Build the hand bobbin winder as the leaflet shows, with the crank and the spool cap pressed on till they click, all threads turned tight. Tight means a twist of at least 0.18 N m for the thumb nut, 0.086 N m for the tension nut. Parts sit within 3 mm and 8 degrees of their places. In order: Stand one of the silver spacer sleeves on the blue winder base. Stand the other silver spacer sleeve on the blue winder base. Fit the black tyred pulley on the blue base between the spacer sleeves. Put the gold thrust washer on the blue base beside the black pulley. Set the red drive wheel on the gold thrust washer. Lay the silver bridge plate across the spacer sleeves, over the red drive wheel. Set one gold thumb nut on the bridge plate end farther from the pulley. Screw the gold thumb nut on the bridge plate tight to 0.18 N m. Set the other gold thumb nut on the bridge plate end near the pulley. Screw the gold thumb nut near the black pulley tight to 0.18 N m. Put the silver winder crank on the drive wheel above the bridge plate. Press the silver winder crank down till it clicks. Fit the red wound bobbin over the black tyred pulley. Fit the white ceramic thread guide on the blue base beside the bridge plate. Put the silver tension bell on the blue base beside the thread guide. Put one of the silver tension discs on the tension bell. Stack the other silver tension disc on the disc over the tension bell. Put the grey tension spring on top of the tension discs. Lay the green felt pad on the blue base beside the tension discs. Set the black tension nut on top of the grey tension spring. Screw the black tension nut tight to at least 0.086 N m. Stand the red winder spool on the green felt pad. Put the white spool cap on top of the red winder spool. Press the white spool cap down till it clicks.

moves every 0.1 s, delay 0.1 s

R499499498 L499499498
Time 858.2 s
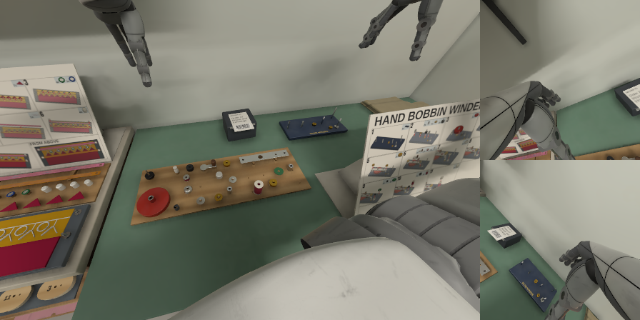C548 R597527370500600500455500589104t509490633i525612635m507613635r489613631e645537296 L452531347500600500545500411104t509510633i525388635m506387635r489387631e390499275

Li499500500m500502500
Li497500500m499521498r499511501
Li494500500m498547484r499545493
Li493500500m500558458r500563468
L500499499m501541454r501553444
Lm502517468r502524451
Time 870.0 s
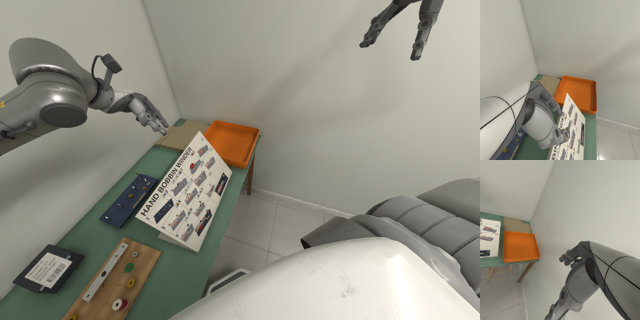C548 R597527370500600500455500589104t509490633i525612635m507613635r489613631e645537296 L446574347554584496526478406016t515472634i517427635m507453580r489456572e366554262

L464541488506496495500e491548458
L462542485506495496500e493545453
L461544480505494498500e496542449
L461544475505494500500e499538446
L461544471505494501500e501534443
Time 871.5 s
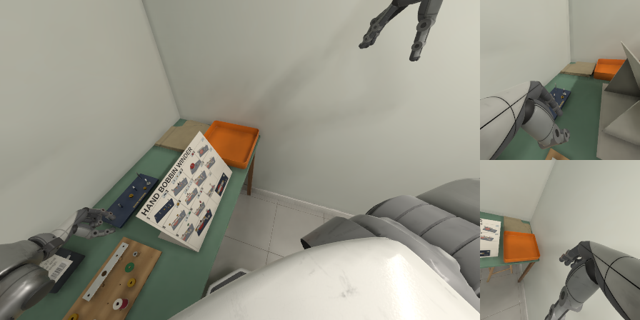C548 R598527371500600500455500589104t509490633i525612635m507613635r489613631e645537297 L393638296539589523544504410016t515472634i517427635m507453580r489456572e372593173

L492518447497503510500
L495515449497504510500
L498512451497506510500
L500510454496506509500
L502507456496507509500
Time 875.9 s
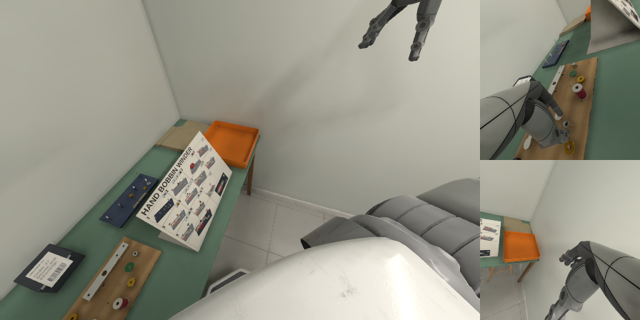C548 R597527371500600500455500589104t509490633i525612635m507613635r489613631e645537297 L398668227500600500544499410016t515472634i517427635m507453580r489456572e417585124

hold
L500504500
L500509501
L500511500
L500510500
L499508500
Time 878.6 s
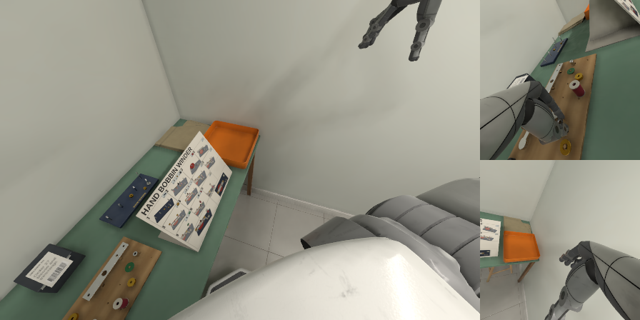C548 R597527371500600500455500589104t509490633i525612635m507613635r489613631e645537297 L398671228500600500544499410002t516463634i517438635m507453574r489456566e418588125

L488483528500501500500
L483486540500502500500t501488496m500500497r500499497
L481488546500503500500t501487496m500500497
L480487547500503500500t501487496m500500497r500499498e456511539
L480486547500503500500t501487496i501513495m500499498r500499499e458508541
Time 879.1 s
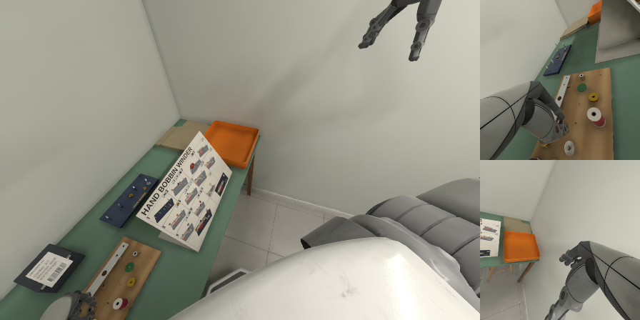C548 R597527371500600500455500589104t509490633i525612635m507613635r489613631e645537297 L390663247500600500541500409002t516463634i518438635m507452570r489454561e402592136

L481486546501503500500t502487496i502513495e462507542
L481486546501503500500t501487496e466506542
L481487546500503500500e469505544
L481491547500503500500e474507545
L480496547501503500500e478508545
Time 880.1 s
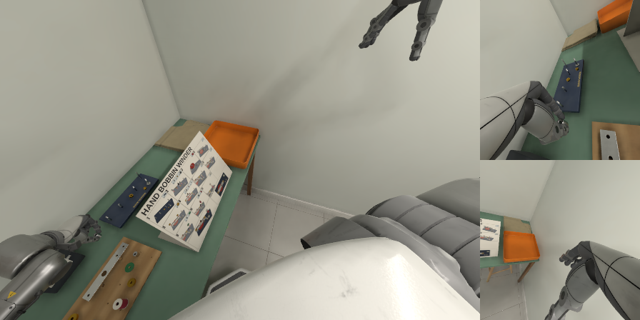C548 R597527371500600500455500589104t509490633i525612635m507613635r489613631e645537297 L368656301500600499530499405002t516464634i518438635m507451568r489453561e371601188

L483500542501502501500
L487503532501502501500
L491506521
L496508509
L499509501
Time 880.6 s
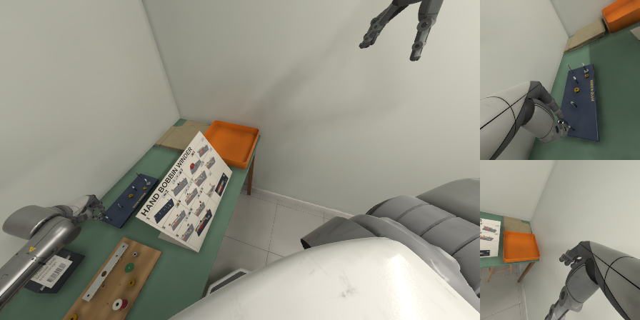C548 R598527371500600500455500589104t509490633i525612635m507613635r489613631e645537296 L362658316500600499528499404002t516464634i518438635m507451568r489453561e370602203

L500507498
hold
hold
hold
L499501499
L499503499
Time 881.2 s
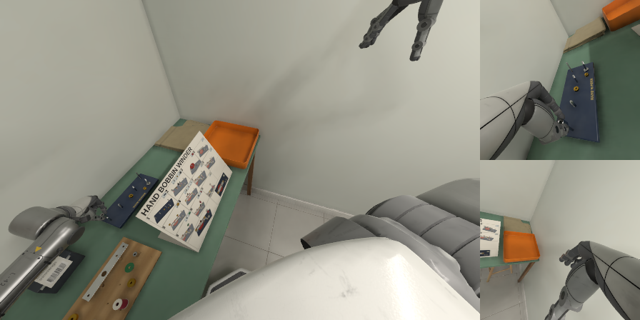C548 R598527371500600500455500589104t509490633i525612635m507613635r489613631e645537296 L361661316500600500528500404002t516464634i518438635m507451568r489453561e371604203

L500505499
L500506499
L500509499
L500513498
L500515498
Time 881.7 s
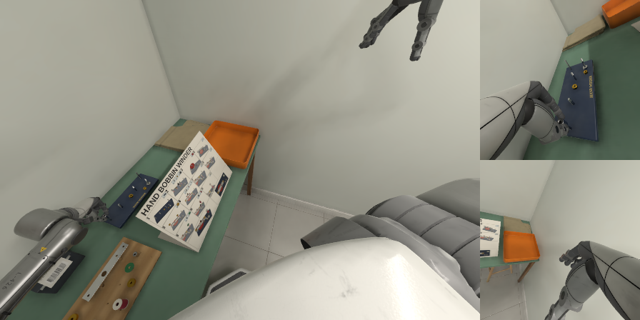C548 R598527371500600500455500589104t509490633i525612635m507613635r489613631e645537296 L361665316500600500528500404002t516463634i518438635m507451568r489453561e372605204

L500515498
L500512499
L500508499
hold
L500501498
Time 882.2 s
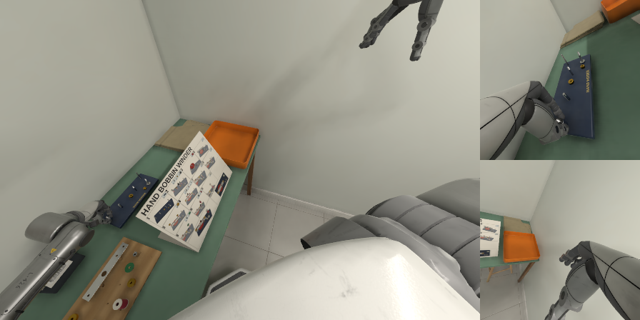C548 R598527371500600500455500589104t509490633i525612635m507613635r489613631e645537296 L361671316500600500528500404002t516463634i518438635m507451568r489453561e374609205

hold
hold
Lt502490497i501509497
L500500499500501500500t501497499i500503499
Lt500501500i500499500
L500499499500500500500
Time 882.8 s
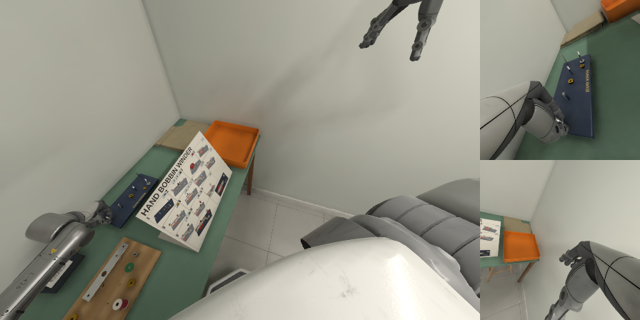C548 R598527371500600500455500589104t509490633i525612635m507613635r489613631e645537296 L361671316500600500527500404003t516463634i517438635m507451568r489453561e374609205

Lt500501500
Lt500501500i500499500
L500495499t500503500i500497500
L500489499t499507500i499491500m500501503r500501503
L500482499m500502505r500501506
L502477497i499494500m500501508r500501506
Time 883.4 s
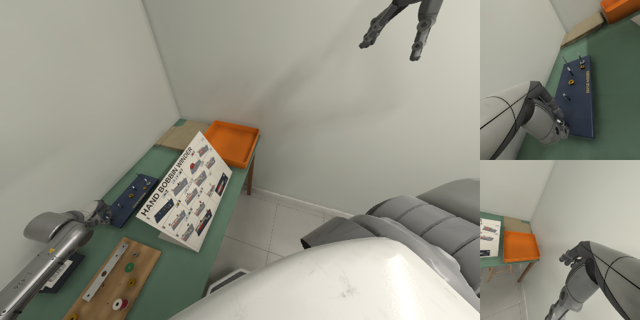C548 R598527371500600500455500589104t509490633i525612635m507613635r489613631e645537296 L361669316500600500527500404010t516468634i517433635m507452569r489454561e373608204

L512478489500498500500r500501506
L524485479500497500500m500499504r500502505
L533493471500496499500m500500502
L538499468500496499500m500500502e512509473
L539503468500495500500m499500502
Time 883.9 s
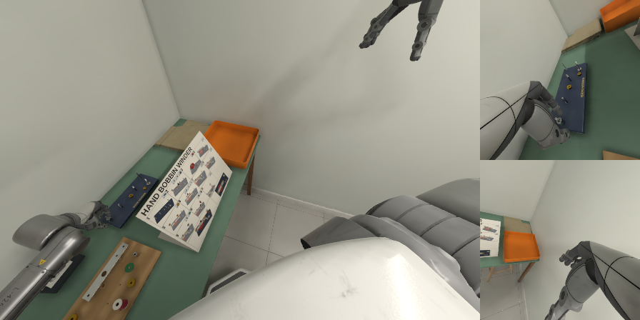C548 R598527371500600500455500589104t509490633i525612635m507613635r489613631e645537296 L371660309500600500531500405017t515472634i517426635m507453577r489456570e374607196

L540504468500495500500m499500502
L540505468499495500500m500500502
L539505467499495499500
L537504469500495499500m500500501r500500501
L534504472500496500500
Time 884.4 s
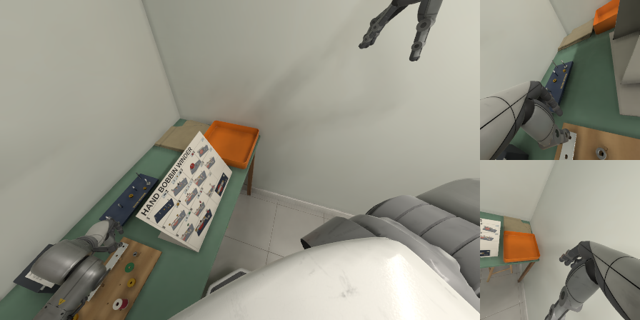C548 R597527371500600500455500589104t509490633i525612635m507613635r489613631e645537297 L391662292500600500540500408016t515472634i517426636m507453580r489457571e385615182

L526506478499497500500
L517509486e512505491
L508511493e506502495
L502511497e504502498
L500507498e502502499
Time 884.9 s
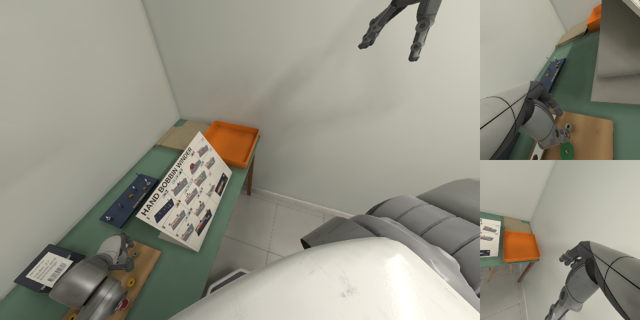C548 R597527371500600500455500589104t509490633i525612635m507613635r489613631e645537297 L403666283500600500544500410016t515472634i517426636m507453580r489457572e394620174

Le500501500
hold
L500499499
L500500499
L499504499
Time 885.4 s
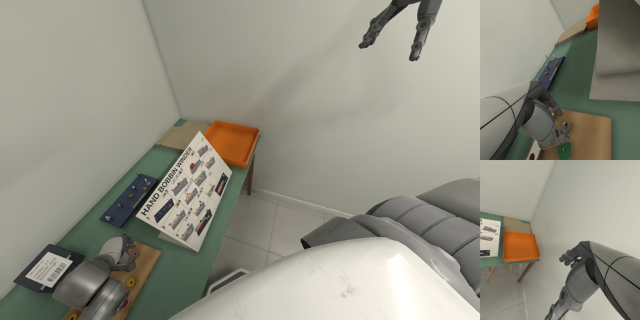C548 R597527371500600500455500589104t509490633i525612635m507613635r489613631e645537297 L404668283500600500544500410016t515472634i517426636m507453580r489457572e395620174

L499508499
L500510499
L500510498
L499508498
L499506499
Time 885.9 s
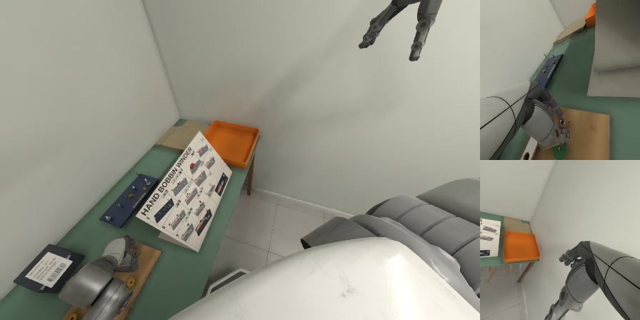C548 R597527371500600500455500589104t509490633i525612635m507613635r489613631e645537297 L404672283500600500544500410016t515472634i517426636m507453580r489457572e396621174

hold
L500501499
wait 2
Li500502500
Lt501496501i500505500
hold
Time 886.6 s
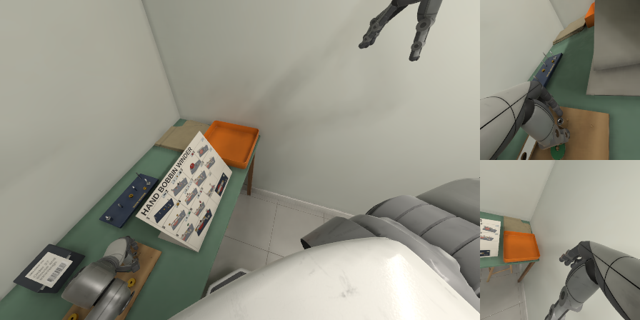C548 R597527371500600500455500589104t509490633i525612635m507613635r489613631e645537297 L403674283500600500544500410016t515472634i517427636m507453580r489457572e397622173

Lt501496500i500505500
Lt501495500i500505500
Lt501495500i500505500
Lt501496500i501506500
Lt501495500i501506500
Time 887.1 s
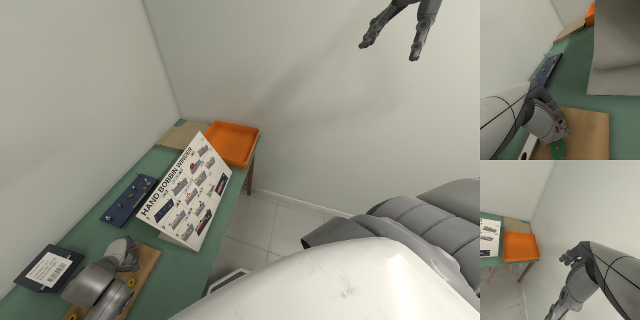C548 R597527371500600500455500589104t509490633i525612635m507613635r489613631e645537297 L403674283500600500544500410005t516465635i517435636m507453580r489457572e397622173

Lt500498499i500502499
Lt501493498i501507497m500500499r500500499
Lt501488496i501512495m500500496r500500497
Lt501485495i502514495
L499498499t501485495m500500497r500500497
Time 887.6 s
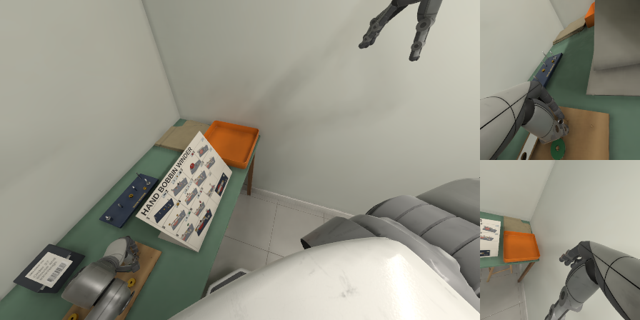C548 R597527371500600500455500589104t509490633i525612635m507613635r489613631e645537297 L403674283500600500544500410002t516463634i517437635m507453578r489457570e397622173

L499494499t501486495m500500497r500500497
L499489500t501489496i502511496m500500497r500500497
L497484506t500494498i501506498m500500497r500500497
L493482515t500496499i501505498m500500497r500499497
L487483528500502500500t500495499m500500497r500499497
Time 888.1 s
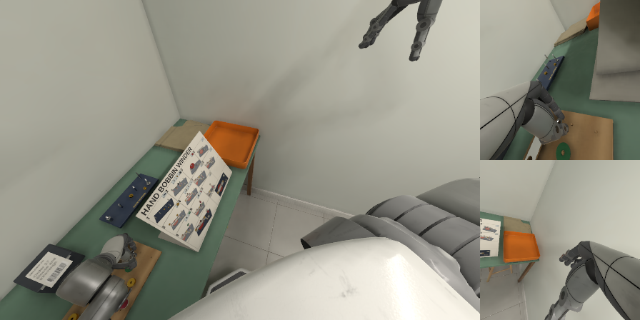C548 R597527371500600500455500589104t509490633i525612635m507613635r489613631e645537297 L402669285500600500544500410001t516463634i517438635m507453573r489457565e395621175

L482484541500503500500t500495499m500500497r500499498e478496541
L479485547500503500500t500493499r500499499e477494546
L479485547501504500500t501491498i501507499m500499498r500498499e480493546
L479485546501504500500t501490497i501508498m500499498r500499498e483493544
L479485547501504500500t501490497i502511497r500499498e485491545
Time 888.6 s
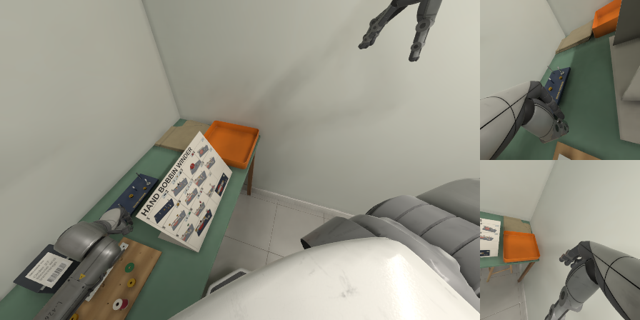C548 R597527371500600500455500589104t509490633i525612635m507613635r489613631e645537296 L393661308500600500539500408001t516462634i517437636m507452570r489454562e385619195

L479489548501504500500t501489496i502512495
L479493548501504500500t501488496i502514495m500500499
L479496548501503500500t501487496
L479497548501503500500t501486496
L479497547501503500500t501486496
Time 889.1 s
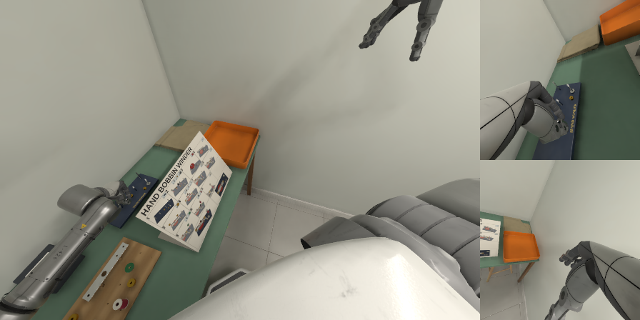C548 R598527371500600500455500589104t509490633i525612635m507613635r489613631e645537296 L381657334500600499532499405001t517462634i518438635m507451568r489454560e379614220

L480497543501503500500t501487495
L485501534501502501500t501487495
L490505523501501501500t501487496
L495508510t501487496
L498510501
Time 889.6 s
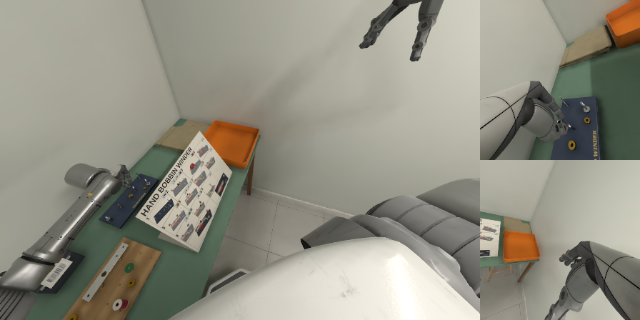C548 R598527370500600500455500589104t509490633i525612635m507613635r489613631e645537296 L373658353500600499528499404001t517462634i518438635m507451568r489454560e380609239

L499507498t501489497i501511496
L500503498t501494498i501507498
Lt501495498i501505498m500500501r500500501
hold
L500499499501500499500m500500502
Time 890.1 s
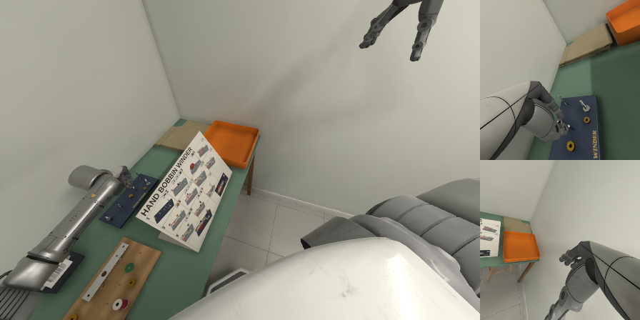C548 R598527370500600500455500589104t509490633i525612635m507613635r489613631e645537296 L373661353500600500528500404002t516463634i518438635m507451569r489454561e381610240

L500500499502500496500t501494499r500501501
L500501499502500493500
L500502499502500492500
L500502499502500493500
L500502499502500495500
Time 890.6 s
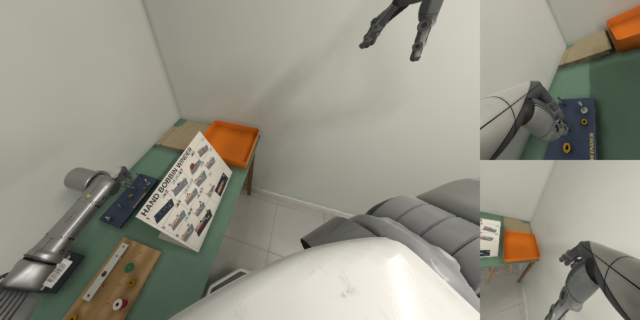C548 R598527370500600500455500589104t509490633i525612635m507613635r489613631e645537296 L374661354510599503528500404002t516462634i518437635m507452570r489455562e381610239

L500503499
L500503499500500500500
L500502499t500497499i500504499
hold
hold
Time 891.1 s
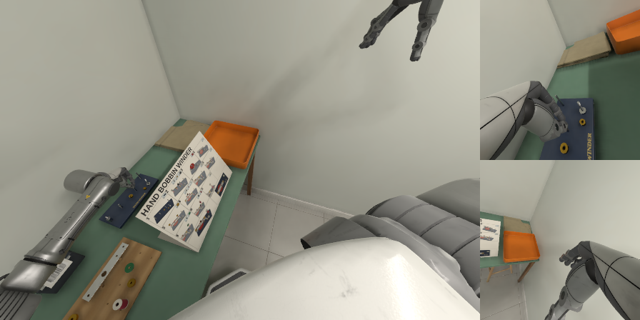C548 R598527370500600500455500589104t509490633i525612635m507613635r489613631e645537296 L374663354512599504528500404000t517458633i518443634m507452570r489455562e381610239

Lt500499500
hold
L499501498
L500503498t500498499
L500507499t500497499i500502500
L499511499t500496499i501504499
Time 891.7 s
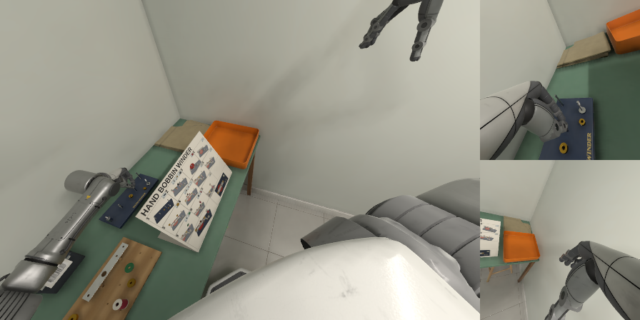C548 R598527370500600500455500589104t509490633i525612635m507613635r489613631e645537296 L374664354513599504528500404000t517457633i518443634m507451570r489455562e382611239

L498513498t500495498i501505498m500500499r500499499
L497513498t500493498i501506498
L497510499t501491497i501507497m500500498
L497509498t500491497i500506498r500500499
L497507498t500492497
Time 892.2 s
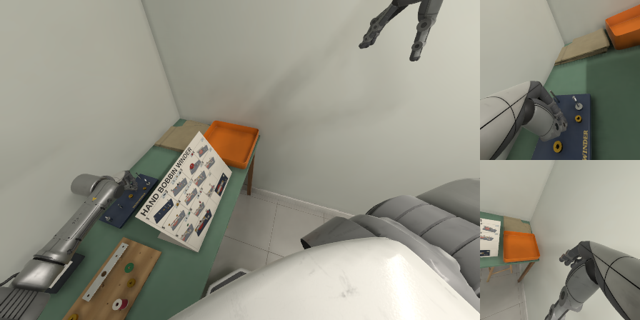C548 R597527371500600500455500589104t509490633i525612635m507613635r489613631e645537296 L374669354513599504528500404000t518455632i519448632m507451568r489454561e383612240

Lt500493498
Lt500494498i501503499
Lt500495498
Lt498508503i498491504m500501512r500503511
Lt498509503i497486504m500501509r500502508
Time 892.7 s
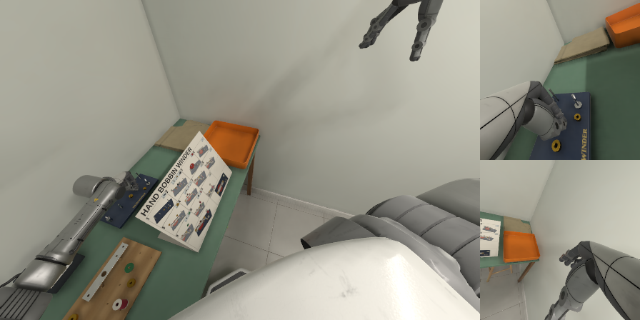C548 R597527370500600500455500589104t509490633i525612635m507613635r489613631e645537296 L374671354512599504528500404000t518453632i520450632m507452568r489454561e384613240

Lt498512502i497484502r500501506
L499500499500501500500t498511500i498486500m500500504r500500503e497496502
L500499499t499509500i499491500m500500503
Lt499504500
Li500499500
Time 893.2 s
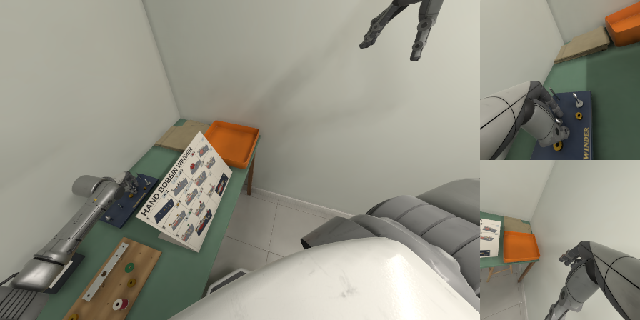C548 R598527370500600500455500589104t509490633i525612635m507613635r489613631e645537296 L374671354512599503528500404013t515470634i516429636m507453580r489456571e383612240

hold
L499494499
L500489499
L500482498
L500476498
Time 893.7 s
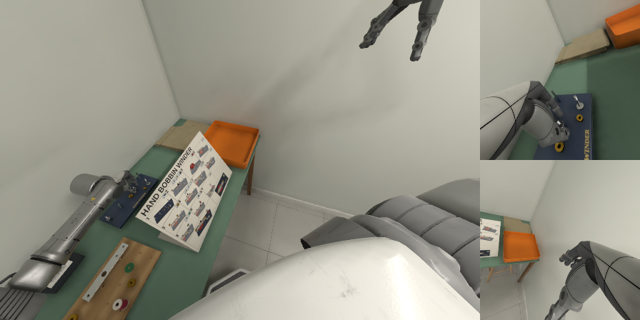C548 R598527370500600500455500589104t509490633i525612635m507613635r489613631e645537296 L374667354512599503528500404013t515470635i516429635m507453580r489456571e382611239

L499471499
L500470499
L500480499
L500493499500499499500
hold
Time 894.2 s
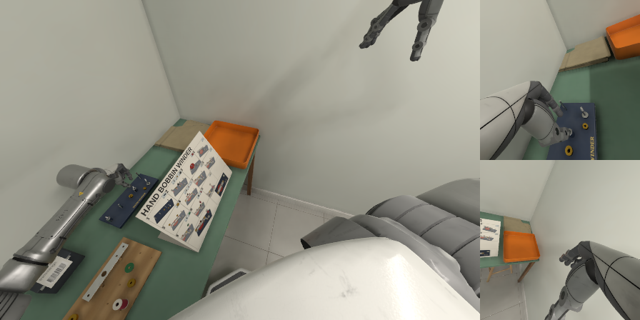C548 R598527370500600500455500589104t509490633i525612635m507613635r489613631e645537296 L374656354512599504528500404013t515470635i516429635m507453580r489456571e379607239

hold
L498497487500499500500t500501500i500499500
L497494474500498501500t499505500i500495500
L495495460500496501500t499507500i500493500
L494497451500494500500
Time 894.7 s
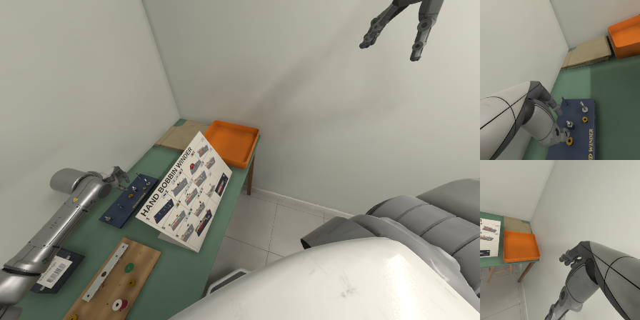C548 R598527370500600500455500589104t509490633i525612635m507613635r489613631e645537296 L373654347511599504531500405017t515473635i516426635m507453580r489456571e377608233

L493497447499493500500
L493497446499492500500
L493498446499492501500
L493498446499492501500
L493498446499491500500e500494451
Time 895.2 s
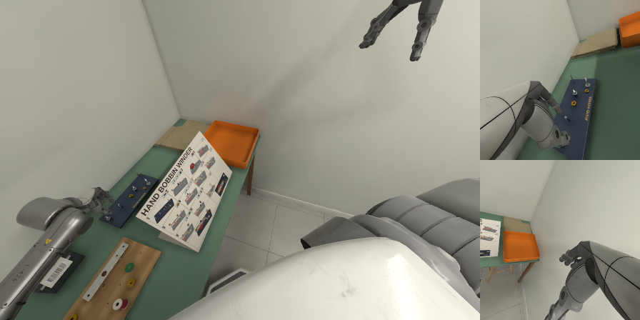C548 R598527371500600500455500589104t509490633i525612635m507613635r489613631e645537296 L370653319509599505544501410024t514477634i516422635m507453580r489456571e375610208

L493498445499491500500
L493498445499491501500
L493498446498490501500
L493498446498490501500
L493498446499490501500
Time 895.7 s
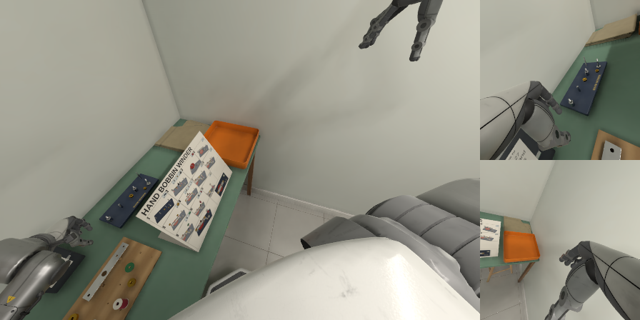C548 R598527371500600500455500589104t509490633i525612635m507613635r489613631e645537297 L366652288507600506560500420024t514477634i516422635m507453580r489456571e379606176

L493498445499489501500
L493498445498489501500
L493500446498489501500
L493503446498489501500
L494506446498489500500e525486459
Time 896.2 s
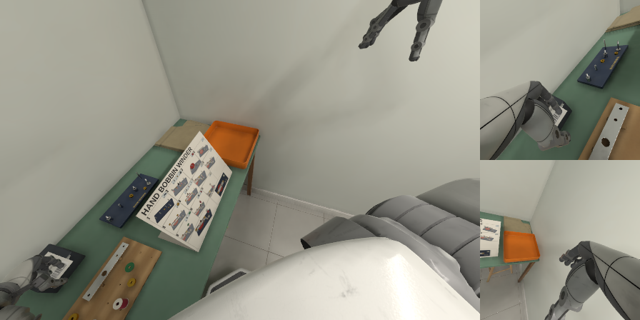C548 R597527371500600500455500589104t509490633i525612635m507613635r489613631e645537297 L363651262504600505574500432024t514477634i516422635m507453580r489456571e387601156

L493507446499489501500e527485461
L493507446499490501500e530486463
L493506446498490501500e533488466
L494506446498490501500e534487469
L494507446498490501500e534486471
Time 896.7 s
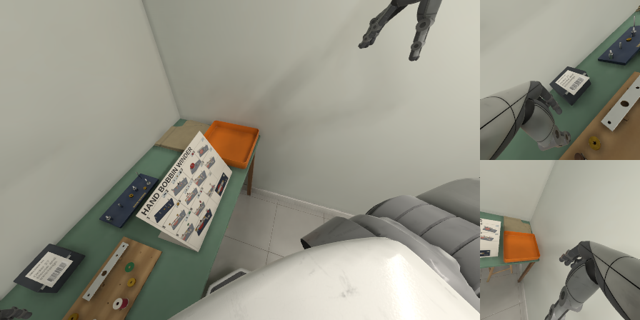C548 R597527371500600500455500589104t509490633i525612635m507613635r489613631e645537297 L360654234502600504585500448024t514477634i516422635m507453580r489456571e403593136

L493507446498490501500e534486473
L493507446499490501500e533485477
L493506447499491501500e532485479
L493506447499492501500
L494507447499492500500
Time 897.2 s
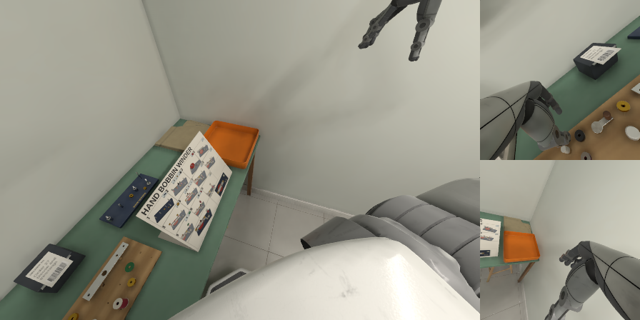C548 R597527371500600500455500589104t509490633i525612635m507613635r489613631e645537297 L356657205501600502593500463024t514477634i516421635m507453580r489456571e421585122

L494507447498492500500
L494507449498493501500
L494507453499494501500
L495512468499496500500
L497518484
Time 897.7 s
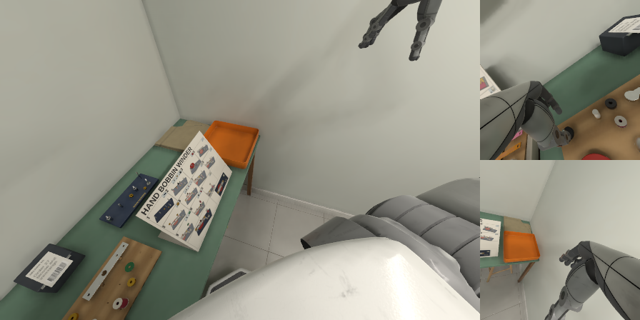C548 R597527371500600500455500589104t509490633i525612635m507613635r489613631e645537297 L353661179500600501597500475024t514477634i516421635m507453580r489456571e435578116

L499518495
L499513499e502510504
L500507500e501505502
L500502500500499500500e500502501
hold
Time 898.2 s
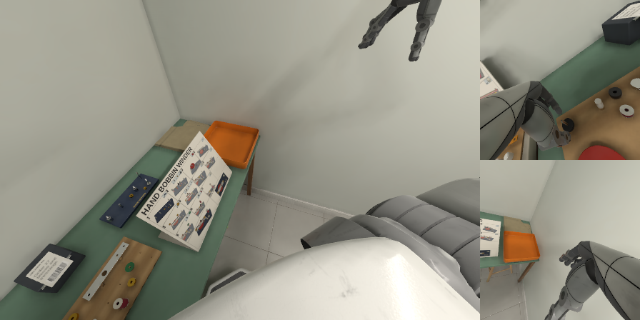C548 R597527371500600500455500589104t509490633i525612635m507613635r489613631e645537297 L353668177501600500597499476024t514477634i516421635m507453580r489456571e437582117

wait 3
L499500500
hold
L499500500
hold
hold
L500505500
L500509500
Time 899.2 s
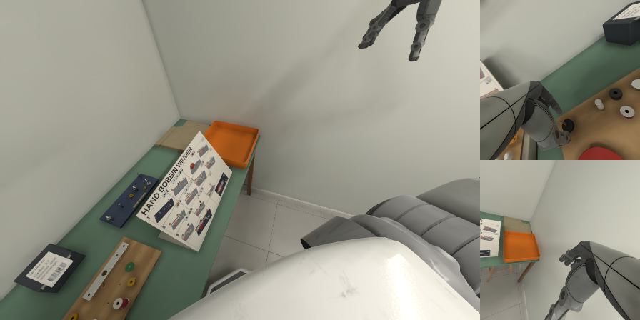C548 R597527371500600500455500589104t509490633i525612635m507613635r489613631e645537297 L353668177500600500597500476024t514477634i516421635m507453580r489456571e437582117

L500511500500500501500
L500511500
L500509500
L500506500
hold
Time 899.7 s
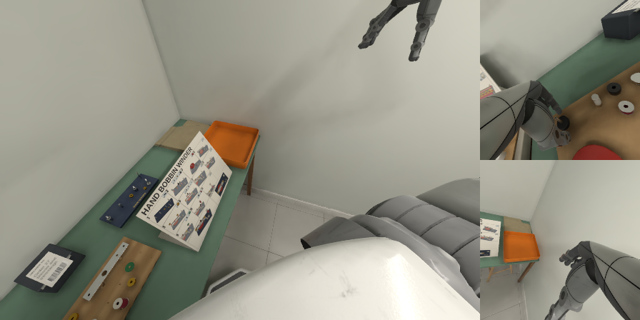C548 R597527371500600500455500589104t509490633i525612635m507613635r489613631e645537297 L353674177500600500597500476024t514477634i516421635m507453580r489456571e439587119

L499501500
hold
hold
L501500499
hold
hold
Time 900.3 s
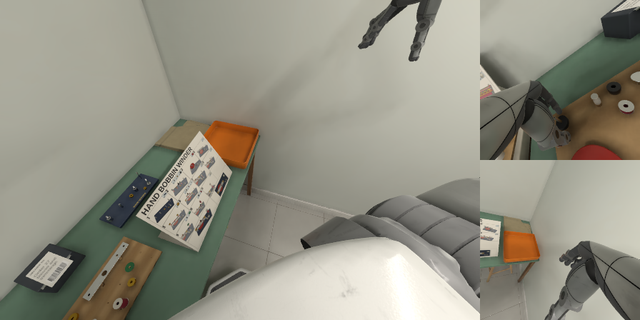C548 R597527371500600500455500589104t509490633i525612635m507613635r489613631e645537297 L353674177500600500597500476024t514477634i516421635m507453580r489456571e439588119

hold
Lt501494500i500504500
L500500500500501500500t501492500i500505500
Li500505500
L500500499500500500500t501495500i500505500
Lt501496500i500505500
